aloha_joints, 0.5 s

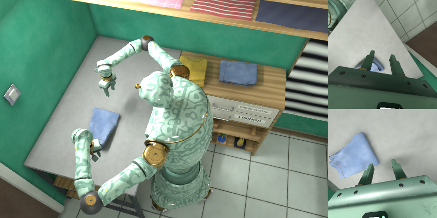R joints 99 44 -92 102 -119 101 37, 499 -189 166, 0 9 -100, -18 -98 -9, 50. L joints 109 60 -92 124 137 -115 50, 401 253 221, -1 1 -100, 79 62 -1, 43. Torso joints 299. Base. Camera -117 666 1501, 16 -51 -84, -96 -27 -2
[1.908, 1.051, -1.602, 2.170, 2.390, -2.004, 0.879, 0.40, 1.734, 0.765, -1.597, 1.778, -2.073, 1.771, 0.642, 0.45, 0.299, 0.000, 0.000, 0.000]

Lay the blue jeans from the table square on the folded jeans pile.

[1.927, 0.781, -1.665, 1.998, 2.334, -1.893, 1.238, 0.43, 1.629, 0.859, -1.514, 1.725, -1.947, 1.610, 0.442, 0.49, 0.299, 0.000, 0.000, 0.000]
